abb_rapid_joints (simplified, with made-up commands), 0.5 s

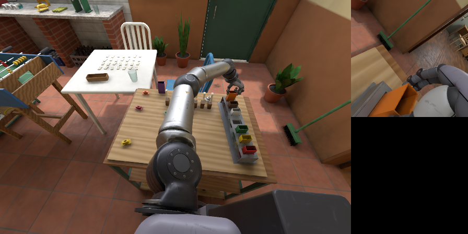R joints 110 88 -97 47 52 -54 53, -230 -687 903, 1 -2 -100, -100 -6 -1, 41, tips 13 11 105, 20 65 105, 6 65 105, -8 36 47. Torso joints 756. Base. Head -85 52. Camera 55 -78 1422, 5 -61 -79, -100 -9 0
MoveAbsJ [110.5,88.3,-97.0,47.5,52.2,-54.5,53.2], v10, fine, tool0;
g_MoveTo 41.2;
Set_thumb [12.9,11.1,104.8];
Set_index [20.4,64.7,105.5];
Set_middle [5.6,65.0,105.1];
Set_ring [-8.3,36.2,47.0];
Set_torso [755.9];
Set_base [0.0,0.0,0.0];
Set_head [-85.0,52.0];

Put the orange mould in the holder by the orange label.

MoveAbsJ [113.6,90.2,-92.5,45.3,44.1,-50.4,58.1], v80, fine, tool0;
g_MoveTo 26.5;
Set_thumb [13.8,26.5,102.7];
Set_index [18.8,56.3,104.3];
Set_middle [5.2,58.2,103.5];
Set_ring [-8.3,36.2,46.9];
